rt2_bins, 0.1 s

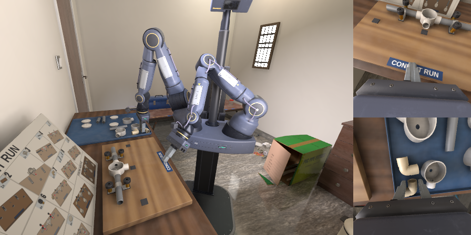R 75 -438 30, -13 -11 -99, -74 -65 17, 33. L 351 -202 36, 50 -46 -73, -67 -74 1, 0. Base. Camera 938 -38 478, -91 -19 -36, -22 98 4

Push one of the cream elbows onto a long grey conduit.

0 128 128 126 128 128 128 178 128 128 128 128 128 128 254 128 128 128
